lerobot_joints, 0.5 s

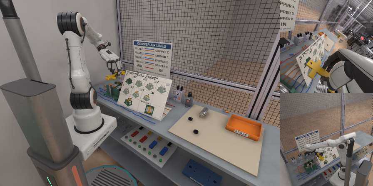R joints -28 1 108 -70 118 94, 456 65 278, 2 -4 -100, -19 -98 4, 24, tips 22 44 176, 34 89 178, 9 89 178, -15 61 80, -31 59 72. Torso joints 571. Base. Camera -408 -561 640, 80 39 -45, 43 -90 -2
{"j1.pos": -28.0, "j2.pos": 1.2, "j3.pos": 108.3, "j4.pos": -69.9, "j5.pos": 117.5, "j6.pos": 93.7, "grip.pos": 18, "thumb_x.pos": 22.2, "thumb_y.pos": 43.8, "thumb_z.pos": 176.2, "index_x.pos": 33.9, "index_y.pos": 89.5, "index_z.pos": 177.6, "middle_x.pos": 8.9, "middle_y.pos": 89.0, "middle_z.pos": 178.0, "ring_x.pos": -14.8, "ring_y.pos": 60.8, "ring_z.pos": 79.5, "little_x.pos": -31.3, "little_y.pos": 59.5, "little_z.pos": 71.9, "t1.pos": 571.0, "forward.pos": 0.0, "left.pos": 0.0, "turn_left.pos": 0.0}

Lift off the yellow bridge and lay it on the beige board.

{"j1.pos": -14.6, "j2.pos": -8.1, "j3.pos": 121.3, "j4.pos": -69.2, "j5.pos": 105.5, "j6.pos": 92.7, "grip.pos": 7, "thumb_x.pos": 23.2, "thumb_y.pos": 69.8, "thumb_z.pos": 167.3, "index_x.pos": 32.2, "index_y.pos": 77.6, "index_z.pos": 174.0, "middle_x.pos": 8.2, "middle_y.pos": 76.0, "middle_z.pos": 172.8, "ring_x.pos": -15.1, "ring_y.pos": 61.3, "ring_z.pos": 79.2, "little_x.pos": -30.4, "little_y.pos": 58.9, "little_z.pos": 72.6, "t1.pos": 571.2, "forward.pos": 0.2, "left.pos": 0.1, "turn_left.pos": 0.0}
